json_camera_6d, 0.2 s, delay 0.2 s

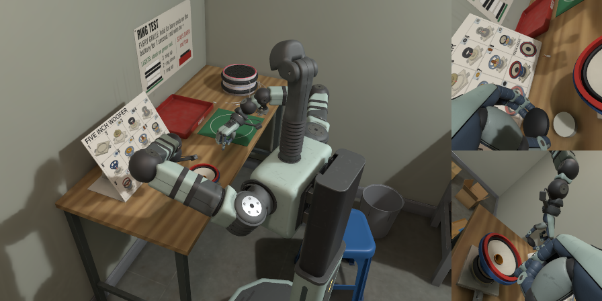R -11 -11 1541, -26 88 40, -70 11 -71, 0, tips 18 37 68, 14 40 105, 5 36 62, -9 34 56. L -220 92 1464, 0 80 61, 47 54 -70, 36, tips 13 -14 104, 20 -63 105, 5 -62 105, -8 -37 47. Base. Camera 1089, 1 -79 -61
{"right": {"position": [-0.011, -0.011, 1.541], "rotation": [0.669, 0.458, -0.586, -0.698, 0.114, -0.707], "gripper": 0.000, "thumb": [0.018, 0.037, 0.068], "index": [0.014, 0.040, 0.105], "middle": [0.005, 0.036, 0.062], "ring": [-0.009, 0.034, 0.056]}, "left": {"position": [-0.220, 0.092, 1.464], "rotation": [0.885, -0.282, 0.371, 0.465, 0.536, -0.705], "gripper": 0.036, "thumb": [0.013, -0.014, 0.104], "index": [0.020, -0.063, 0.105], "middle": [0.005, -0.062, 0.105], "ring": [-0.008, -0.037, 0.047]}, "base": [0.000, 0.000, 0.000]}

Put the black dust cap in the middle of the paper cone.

{"right": {"position": [-0.011, -0.011, 1.541], "rotation": [0.668, 0.458, -0.586, -0.698, 0.114, -0.707], "gripper": 0.000, "thumb": [0.018, 0.037, 0.067], "index": [0.014, 0.041, 0.105], "middle": [0.005, 0.036, 0.062], "ring": [-0.009, 0.034, 0.057]}, "left": {"position": [-0.126, 0.073, 1.490], "rotation": [0.929, -0.222, 0.297, 0.370, 0.562, -0.739], "gripper": 0.022, "thumb": [0.014, -0.025, 0.102], "index": [0.020, -0.058, 0.105], "middle": [0.005, -0.056, 0.103], "ring": [-0.008, -0.037, 0.047]}, "base": [0.000, 0.000, 0.000]}
